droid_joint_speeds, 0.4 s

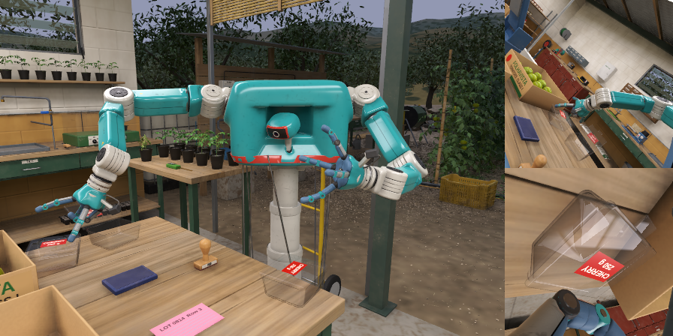R joints 49 84 -75 93 54 -65 105, 439 -621 97, 19 -50 -84, 32 -78 54, 60, tips 0 23 86, 82 0 119, 0 96 108, -82 0 119. L joints 41 22 -33 76 -36 44 -94, 537 1 289, 16 -95 26, -5 26 97, 126, tips 0 88 113, 88 0 113, 0 -88 113, -88 0 114. Torso joints 580. Camera 1351 -146 451, -98 1 -21, 1 100 0

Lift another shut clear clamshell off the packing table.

[-0.11, -0.18, -0.02, -0.32, -0.06, 0.20, -0.06, 0.52, 0.000, 0.000, 0.000, 0.000, 0.000, 0.000, 0.000, 0.000, 0.000, 0.000, 0.000, 0.000, 0.00, 0.00, 0.00, 0.00, 0.00, 0.00, 0.00, 0.00, 0.000, 0.000, 0.000, 0.000, 0.000, 0.000, 0.000, 0.000, 0.000, 0.000, 0.000, 0.000, 0.000]
